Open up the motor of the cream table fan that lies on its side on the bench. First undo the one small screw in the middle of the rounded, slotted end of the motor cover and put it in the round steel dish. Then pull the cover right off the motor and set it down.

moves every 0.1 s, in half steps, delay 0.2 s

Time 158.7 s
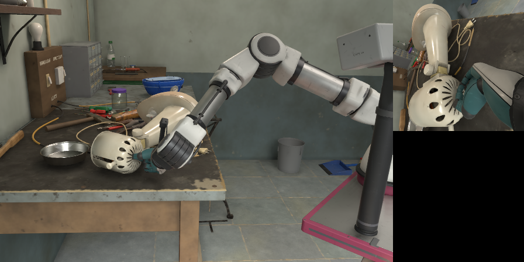C517 R456598497414530541550539577000t518540603i519553608m507545563r490543556e546521500

Rt500503499i501493496
R500498497
R500498497500500500500
hold
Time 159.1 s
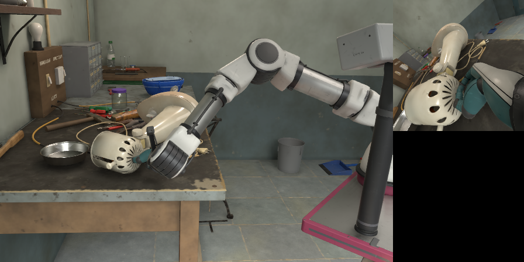C517 R457599497419537545554516583000t518541604i519552608m507545563r490543556e545523497

hold
R501496499500500500500
hold
hold
R501498499
hold
R501496499500500500500
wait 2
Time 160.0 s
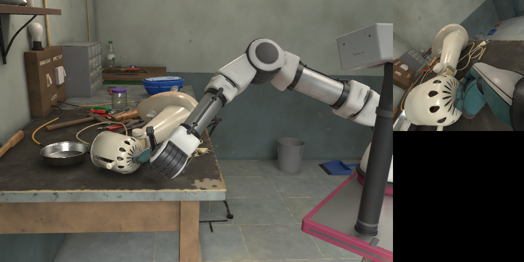C517 R457598497419537546554515583000t518541604i519552608m507545563r490543556e545523497

R501498499
hold
Rt501500500i501497497m500500502r500499502
Rt500495502i500504499m500500504r500498506
Rt500492503i499509500m500500507r500498506
Rt499492503m500499505r500499506
Rt499493502i499506501m500500503r500499505
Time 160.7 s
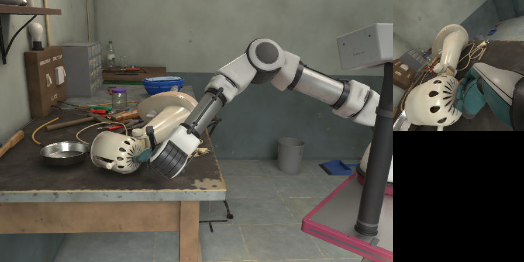C517 R457598497419537546554515583000t518539605i519554607m507544566r490541560e545523496

Rt500497500m500500502
Rm500500502r500500502
R503498500499500501500t500501500m500500502
R503500497492500506500t500501500m500500502
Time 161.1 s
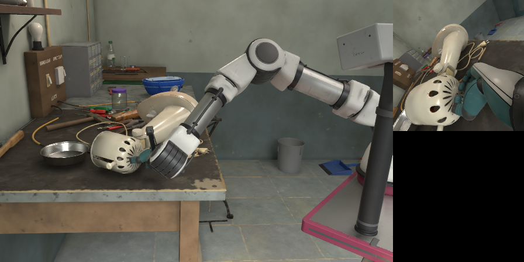C517 R457598497419537546554515583007t517532607i518562608m507544571r490540566e545523496

R503500494485500513500m500500502
R501500496468504531500
R498498496453508550500m500500501
R500496500443514564500
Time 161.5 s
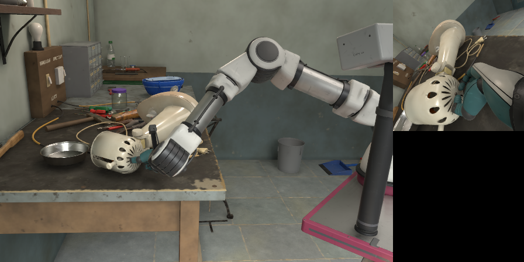C517 R457599496417535543553526581006t518532607i518562608m507544573r490540566e545522498

R500496497438520568500e516494559
R500496497431524567500e516500565
R500496497427524563500e520500569
R501494499422518556500e528498578
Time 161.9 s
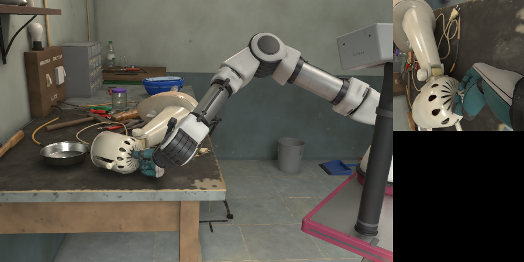C517 R456598496411513544537577552006t518532607i518562608m507544574r490540566e548520508

R501496499422512550500e534504590
R503494500426508546500e537512592
R501494499431506542500e537524592
R500494500439508533500e531534581
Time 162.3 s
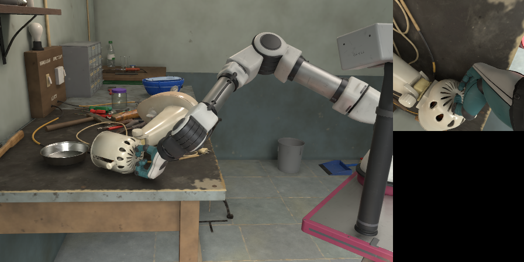C517 R456597496414505551500600492006t518532607i518562608m507544574r490540566e555520529

R501496501447508527500
R500496500468506517500
R500496500
R499498499499498501500
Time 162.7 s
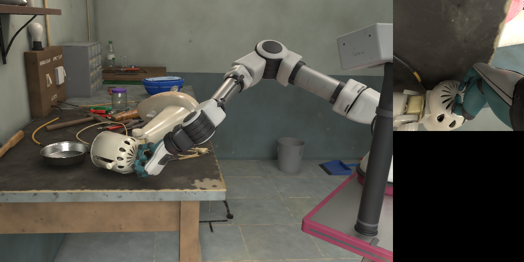C517 R456597496416508554482589458006t518532607i518562608m507544574r490540566e559526540

hold
hold
hold
R501496499
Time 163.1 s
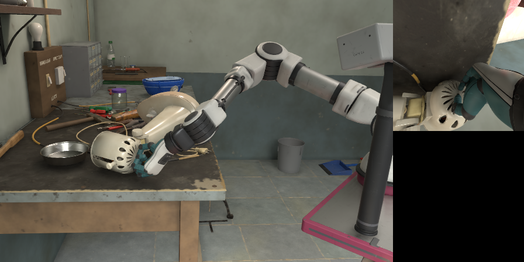C517 R456597496416508553481588456006t518532607i518562608m507544574r490540566e560527543

hold
R500496500
R499498501
hold
R501496499
R501496499
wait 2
R501498499
hold
Rt500504500i501495500
hold
Rt500504500i500495500
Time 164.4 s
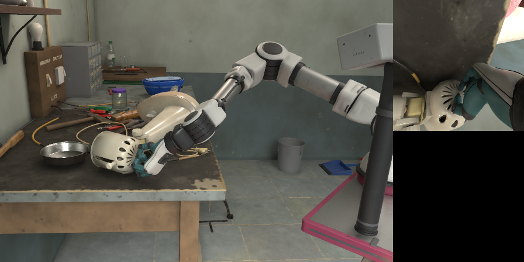C517 R456597496416508553481588456006t518532607i518562608m507544574r490540566e560527543

Ri500495500
Rt500499500i500495500
Rt500497499i500499499
Rt500500498i500498497m500500499r500500499
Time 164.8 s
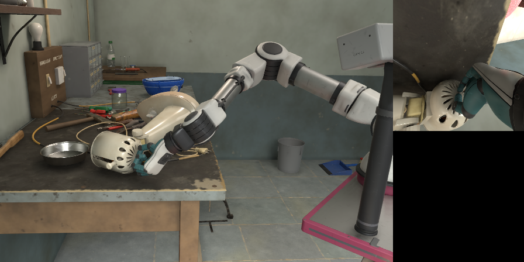C517 R456597496416508553481588456000t518536607i519556608m507544574r490540566e560527543

Rt501503498i501496497m500500497r500500497
Rt501505498i501495497
Rt500501499i500498499m500500497r500500497
Rt500502500i500498500m500500497r500500497
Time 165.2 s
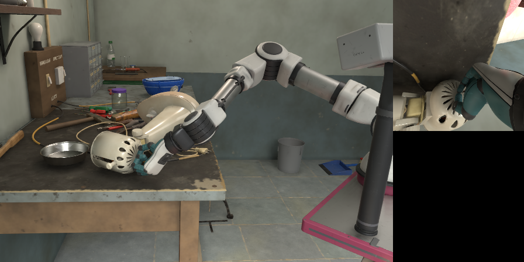C517 R456597496416508553481588456000t518537605i519551606m507544571r490540564e560527543

Rt500502500m500500497r500500497
Rm500500497r500501498
Rt500503500i500498500
Rr500501499
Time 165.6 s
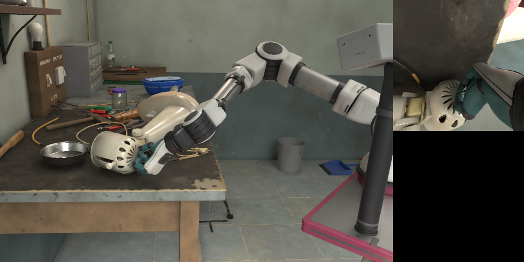C517 R456597496416508553481588456000t518537605i520550606m507544568r490540561e560527543

hold
Rt500501500i500501500m499500502r500500501
R501498499t500498500i499507500r500499504
Rt500495501i499511501m500498505r500499505
Rt500495501i499510501r500499505
Rm500499503
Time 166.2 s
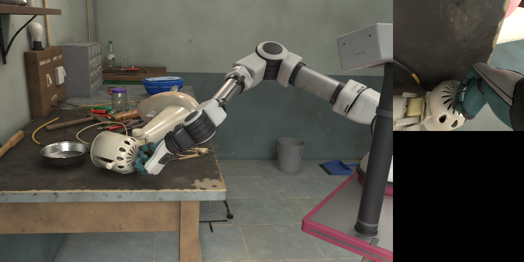C517 R456597496416508553481588456000t518537606i519554607m506544569r490541562e560527543

Rm500501503
hold
hold
R503498497
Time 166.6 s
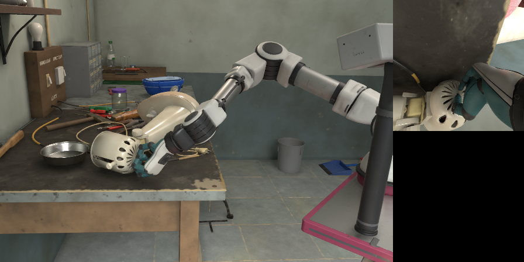C517 R456597496416508553481588456005t518533606i518562608m507543574r490540566e560527543

hold
R501498499
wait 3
R499498499
R497498500
R496498502
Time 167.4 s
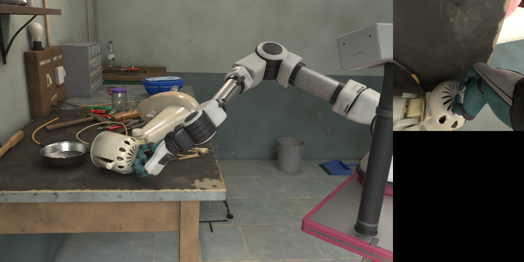C517 R456597496416508553481588456005t518533606i518562608m507543574r490540566e560527543

hold
R499496501
hold
Rt500499501
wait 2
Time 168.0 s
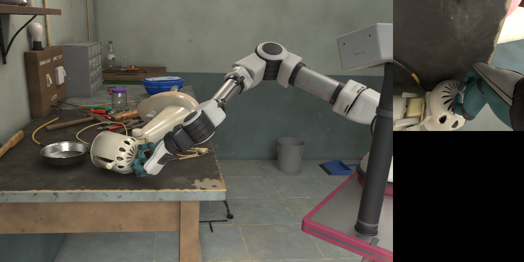C517 R455597496416508553481588456005t518533606i518562608m507543574r490540566e560527543

Rt500504501i500495500
hold
Ri500495500
Ri501495500
Rt500497500i501495500
R499500499i501495500
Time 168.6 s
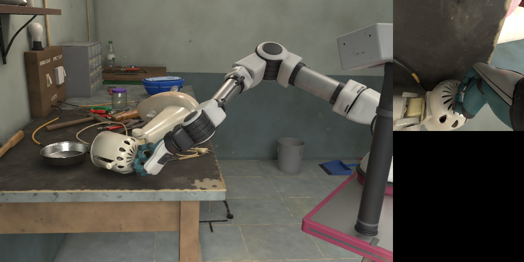C517 R455597496416508553481588456000t518536606i519556608m507543574r490540566e560527543

Rt500500499i500499498
Rt500503499i500498498m500500498r500501498
Rt500506498i500497497m500500497r500500497
R500496500m500500497r500500497
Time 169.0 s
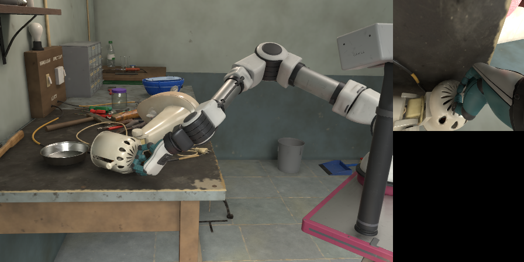C517 R455597496416508553481588456000t518534606i519553607m507543574r490540566e560527542

Rt500506498i501494497m500500497r500500497
Rm500500497r500500497
Rm500500497r500500497
Rt501506498m500500497r500500497
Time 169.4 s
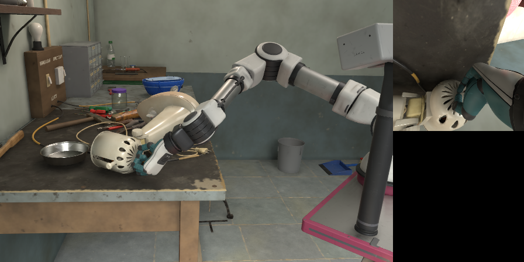C517 R455597496416508553481588456000t518535606i519554608m507543570r490541562e560527543

hold
Rm500500497r500501497
hold
Rm500500497
Rm500501498r500501499
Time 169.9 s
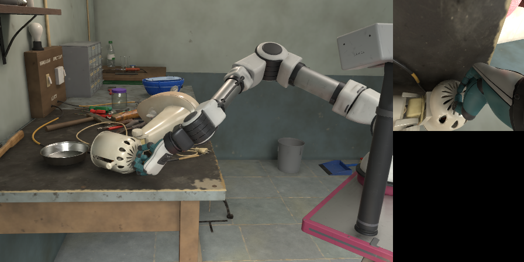C517 R455597496416508553481588456000t518535606i519554608m507543566r490541557e560527543

hold
hold
R500496500518496492500
R500496500538492483500
R499496499547492476500
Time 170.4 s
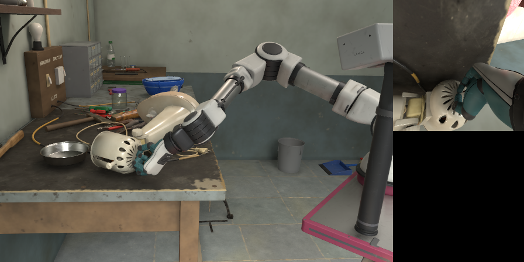C517 R455597496415507553483590460000t518536606i519554608m507544563r490542556e559526541

R500496500550492473500
R501496499556494467500
R500498500561496464500e467490422
R500498500564494461500e468500423
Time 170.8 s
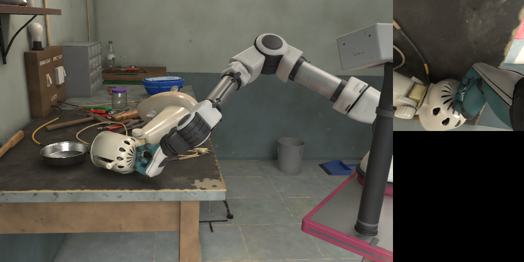C517 R455597496413505550499599489000t519537606i519554608m507544563r490542556e556521532

R503498500565490457500e471502429
R503496500564484453500t499502498i501497498r500500501e477504434
R503496500562480449500m500500502r500500502e481504441
R501496499561480444500e484504447
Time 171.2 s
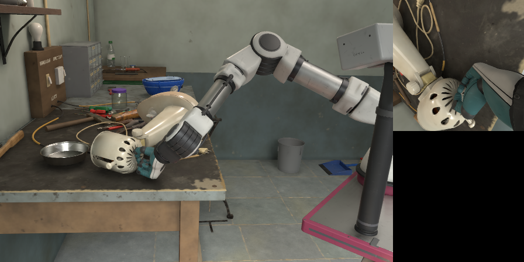C517 R455598496411509545529587540000t519537606i519554608m507544563r490542556e550519513

R501496499556480440500
R501496499552482439500t497503499m500500502r500499501
R501496499551488443500
R501498499551494452500
